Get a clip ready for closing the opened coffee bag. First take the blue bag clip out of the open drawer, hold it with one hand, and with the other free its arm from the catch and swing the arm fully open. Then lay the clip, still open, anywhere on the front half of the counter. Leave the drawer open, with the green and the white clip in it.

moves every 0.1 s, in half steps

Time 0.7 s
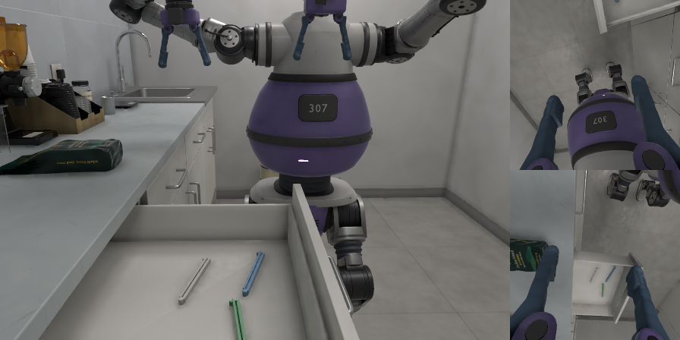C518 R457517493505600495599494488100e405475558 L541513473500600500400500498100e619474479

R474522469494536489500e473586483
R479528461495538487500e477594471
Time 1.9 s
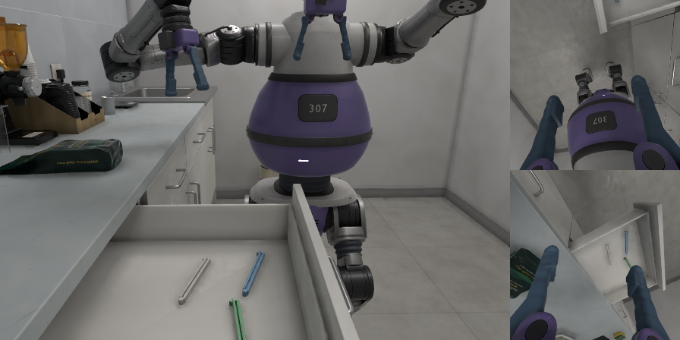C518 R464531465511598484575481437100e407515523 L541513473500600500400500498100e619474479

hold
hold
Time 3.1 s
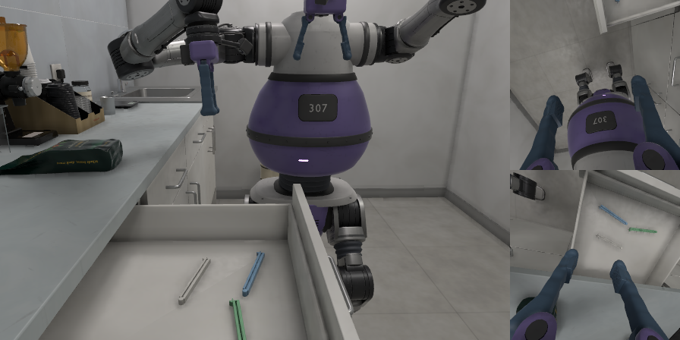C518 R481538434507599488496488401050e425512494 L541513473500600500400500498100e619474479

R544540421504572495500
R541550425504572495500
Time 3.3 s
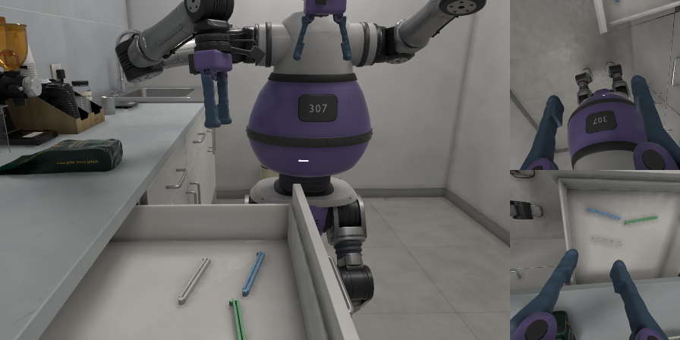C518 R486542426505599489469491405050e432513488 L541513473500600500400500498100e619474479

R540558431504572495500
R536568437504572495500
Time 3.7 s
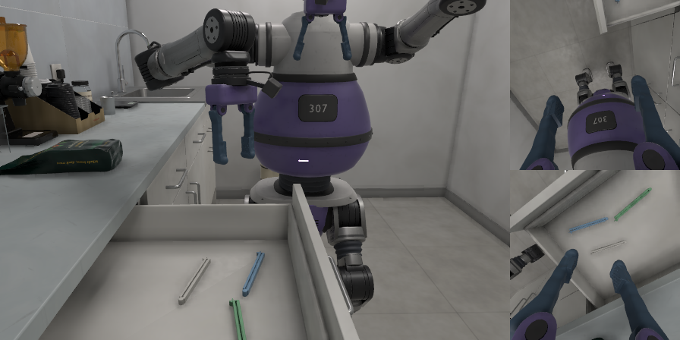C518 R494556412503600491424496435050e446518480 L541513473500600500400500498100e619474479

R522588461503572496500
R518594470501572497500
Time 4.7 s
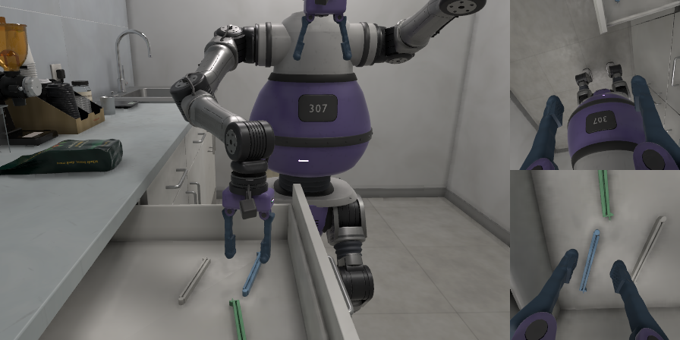C518 R499600403498600493403500524050e465535479 L541513473500600500400500498100e619474479

R500504500
hold
hold
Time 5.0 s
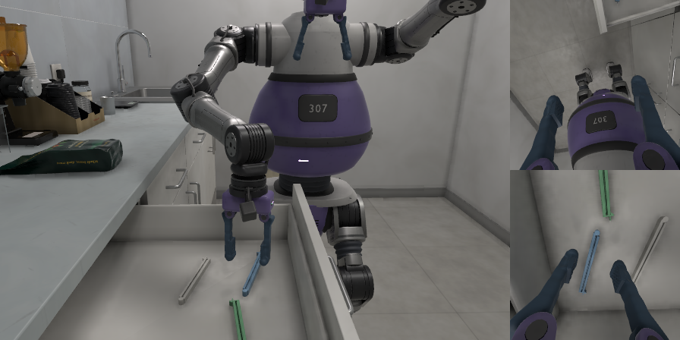C518 R499600403498600493403500524050e466535479 L541513473500600500400500498100e619474479

R504516498498500501480
R504534495496500500500
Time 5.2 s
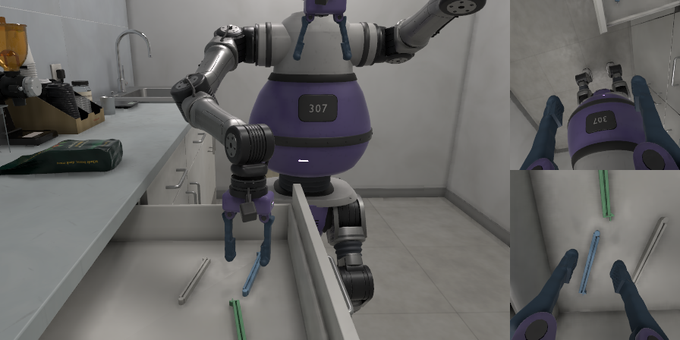C518 R499602403498600492403500524050e466535479 L541513473500600500400500498100e619474479

R505546497496500500500
R504550498
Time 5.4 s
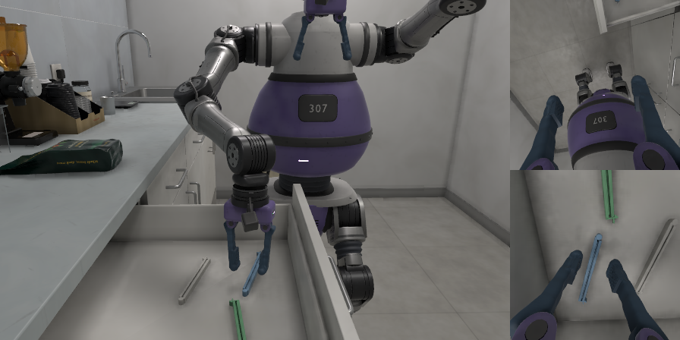C518 R500607403498600491403500524030e468537479 L541513473500600500400500498100e619474479

R504540498498502501500
R502524499
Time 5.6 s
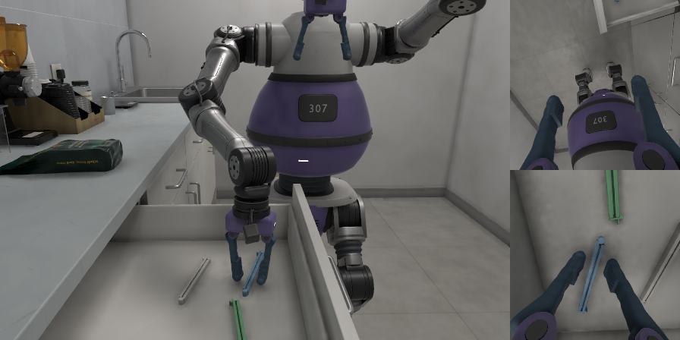C518 R500611402497599490403500524030e470539479 L541513473500600500400500498100e619474479

R500510500
hold
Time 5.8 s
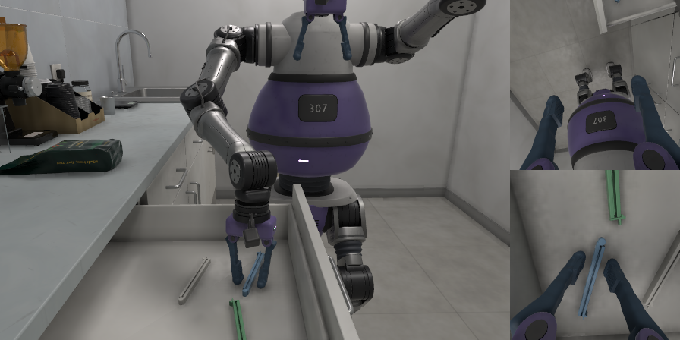C518 R500613402497599490403500525030e471539479 L541513473500600500400500498100e619474479

hold
R500502500500498500470
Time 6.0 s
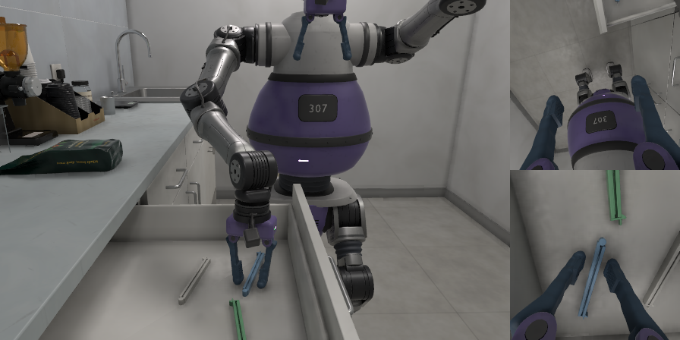C518 R500613402497599490403500525030e471539479 L541513473500600500400500498100e619474479

hold
R500502500500500500500
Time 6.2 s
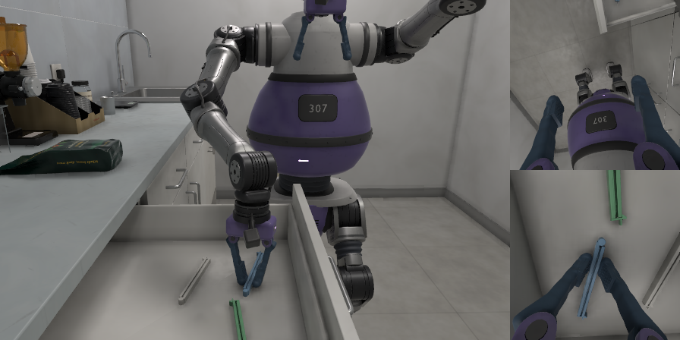C518 R500613402497599490403500524011e471539479 L541513473500600500400500498100e619474479

hold
hold
hold
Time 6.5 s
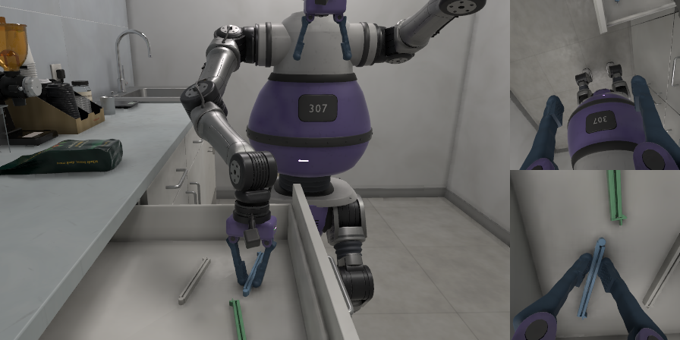C518 R500613402497599490403500524011e471539479 L541513473500600500400500498100e619474479

R500478500 L505508488508492511496
R500454500500498500500 L509518475520480523486
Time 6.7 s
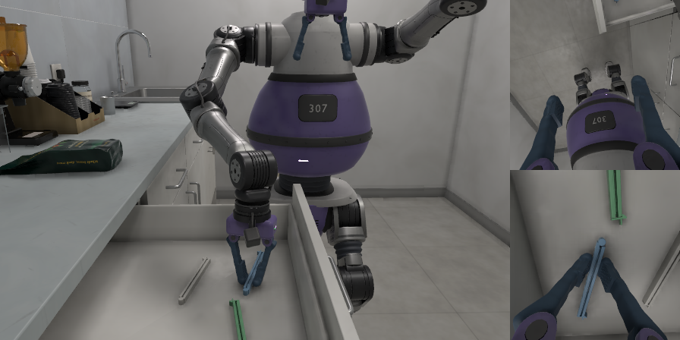C518 R500611402497599490403500524011e470539479 L541513472497600502400497495099e621476479

R499430498500488500500 L516528459534466536500
R500414500500476500500 L520534448544454547490
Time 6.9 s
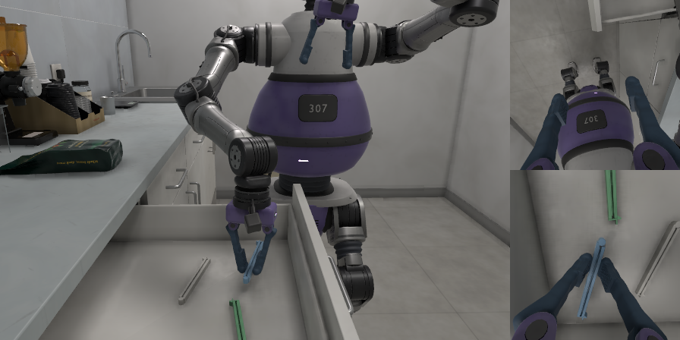C518 R500604402498599489402500520011e466536479 L543516468483598513403485482086e628483478

R500416500502454499500 L521536443552448549500
R503428501502434499500 L522536440554448545491
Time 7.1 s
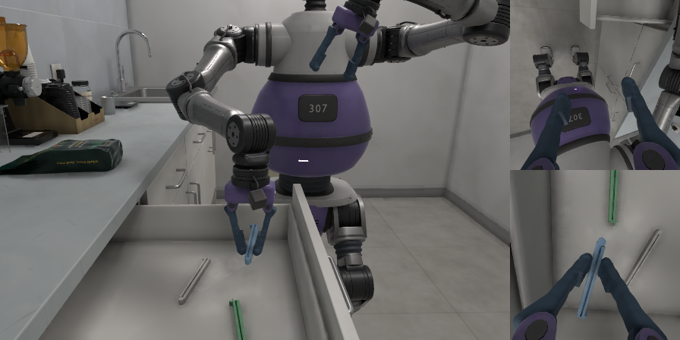C518 R500594402500599489400500504011e462533478 L545520462461588526413473459076e637494478

R503434501500426500500 L520534441557446542500
R502434504500426500500e484474495 L520532441560446538491
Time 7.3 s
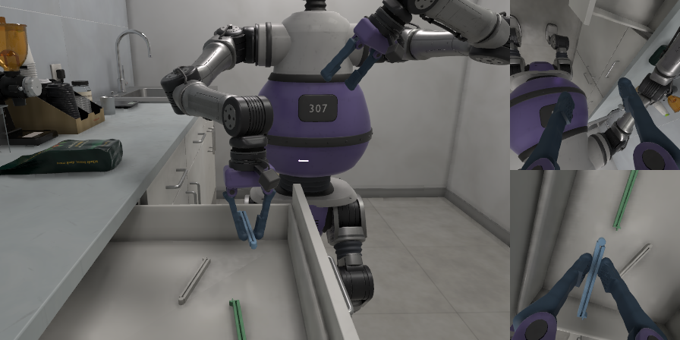C518 R501587402503599489403500476011e460529478 L547524455441574534428472436067e644505480

R504434507500426500500e488478495 L521530443562448534500
R508436511501424502500 L521532443563448532491
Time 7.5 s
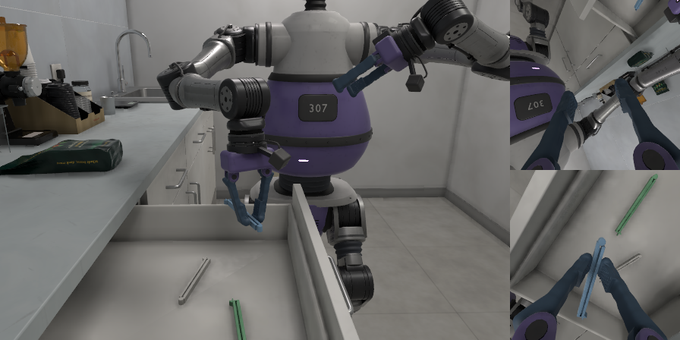C518 R501579403505599490414500449011e458527478 L550528449425556536446481418058e648514482

R510438515501426502500 L520530441564448529500
R512438518502426499500 L522530440565450528492e524558528
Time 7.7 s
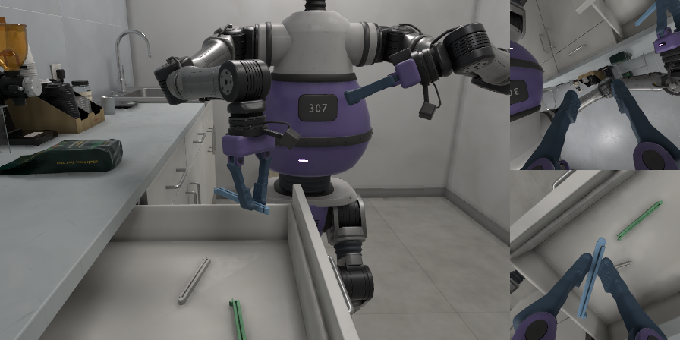C518 R502572405507599492432499427011e457523477 L552531442413538531465498406049e651522485

R515440524502426499500 L519530439567450527500
R520444528500424500500 L514534438567450527491
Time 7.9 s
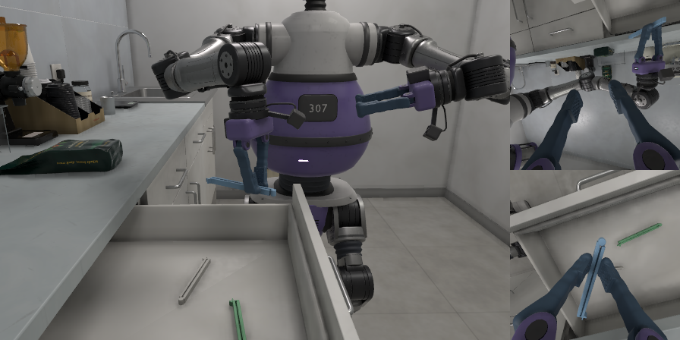C518 R504565407509599495455500411011e456520477 L555534435405522522483521404041e653528488

R524450535500424500500 L507534437567452527500
R526454538501426502500 L500534436569452526500
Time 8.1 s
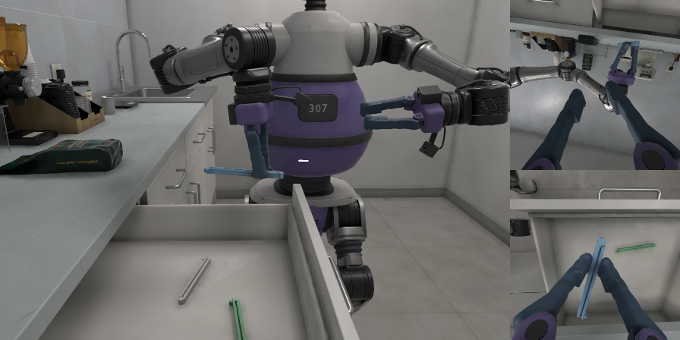C518 R507559411510599497483499401011e455518477 L556538428401508507497544410032e654534491

R528460544503426501500 L484534441569452526500
R533466548502426499500 L470532446569452526500
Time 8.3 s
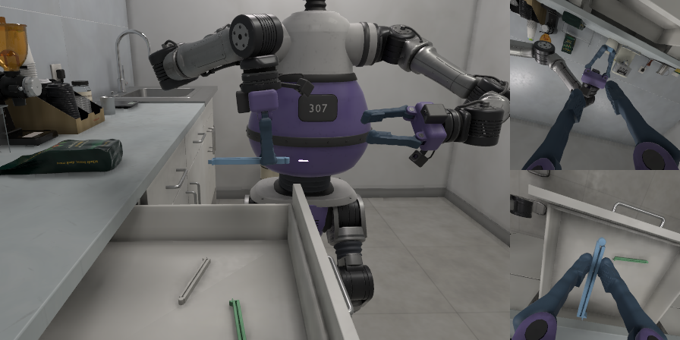C518 R510555416510599501511500401011e455516476 L554542421401498490506567426032e653540494

R532474551502426499500 L455528454569452526500
R533478553500426500500 L442522465567450527497
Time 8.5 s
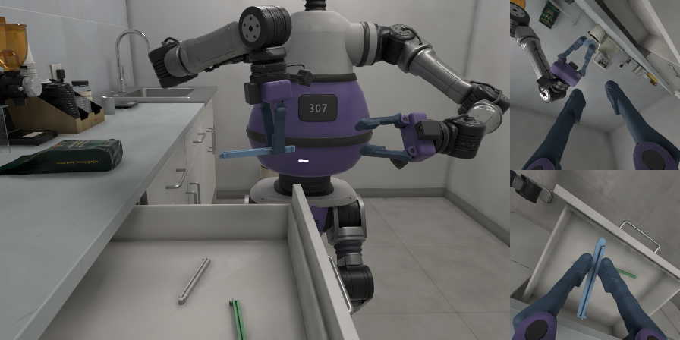C518 R513552421510599504539500408011e454515476 L550546416405493471510585448032e651544495

R536484553500424500500e503482496 L435514476567450527500
R536490553500426500500e503478496 L432510487563452527500
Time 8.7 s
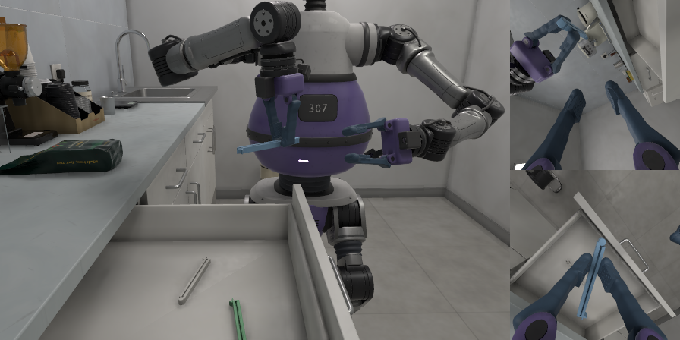C518 R517550427508600506564499423011e455513476 L543547413413494451508596474030e648548496

R530494547502436499500e504480495 L431506499547462520500
R525496541502446499500e501476497 L434502504529476511500
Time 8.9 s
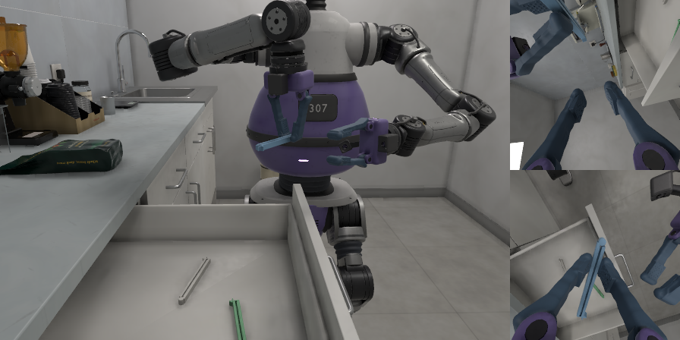C518 R521549433506599508581500442011e455511476 L536549412422497438502600494029e642551495

R518498529502462499500 L448500505514488504500
R511500517500478500500 L464496506
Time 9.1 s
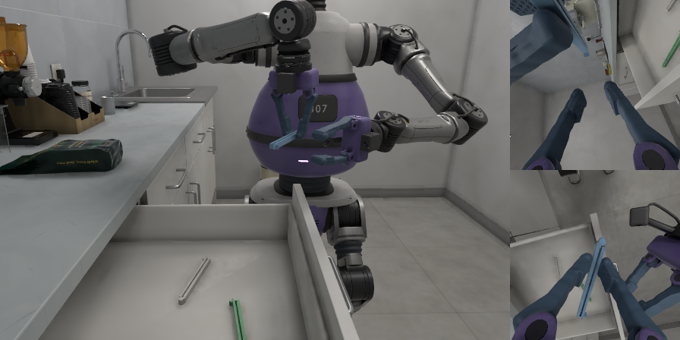C518 R523549436505599509590500456011e455509475 L530549412425500434500600500029e637553494

R507502508500490500500 L481500503
hold
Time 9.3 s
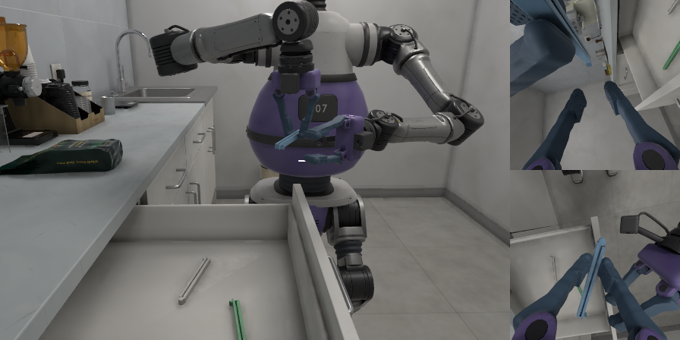C518 R524549437504599509592500460011e455509475 L528549413425500434500600500029e636553494

hold
R500500500500500500500
L498498501
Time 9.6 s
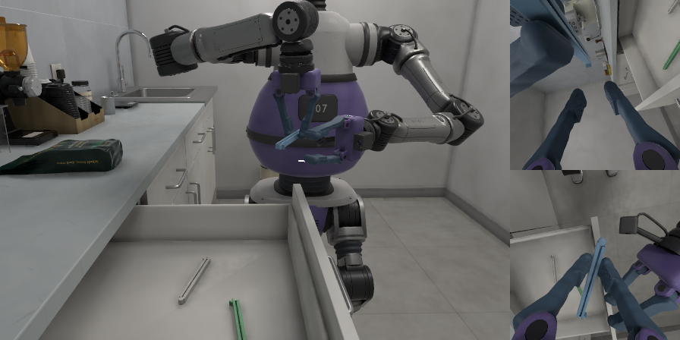C518 R524549437505599509592500460011e455509475 L528549413425500434500600500029e635553494

L485498506
L469500515
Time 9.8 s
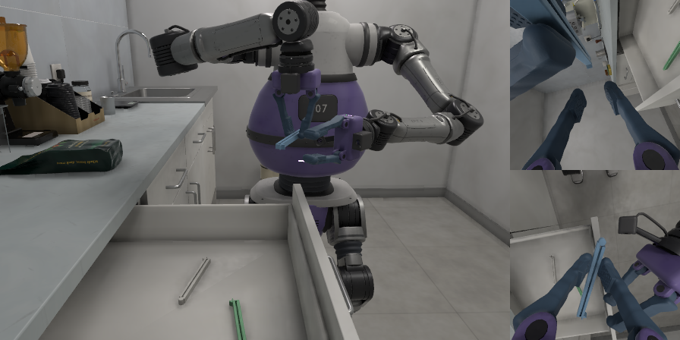C518 R524549437504599509592500460011e455509475 L526548413425500434500600500029e635553494

L460500519
L460498519
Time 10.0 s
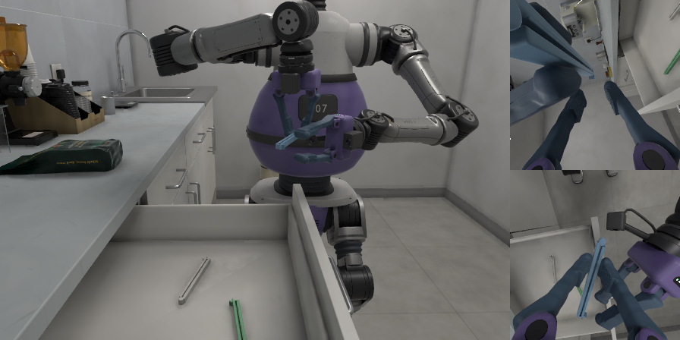C518 R524549437504599509592500460011e455509475 L522549415425500434500600500029e631555494

L471500514
L481500508500502500500
